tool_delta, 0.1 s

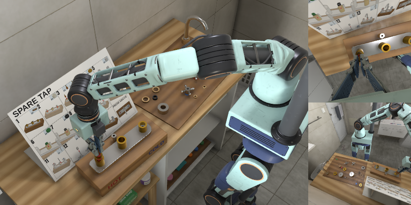R -192 962 618, 0 100 0, 71 0 70, 6. Base. Camera 1126, -1 76 65, 100 1 0

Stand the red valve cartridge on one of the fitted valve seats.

R500500504500500500494 B500500500
